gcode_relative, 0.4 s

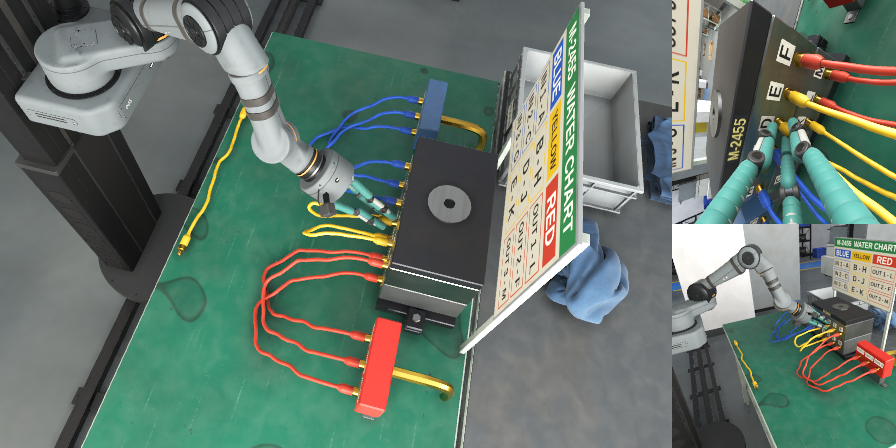R 748 -100 153, 80 -1 -60, -32 -86 -41, 21. Base. Camera 717 -647 1081, -6 48 -88, 97 23 6

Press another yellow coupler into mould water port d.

G91 G1 X-10.9 Y0.0 Z-2.6 A0.0 B0.0 C0.0 S9.9
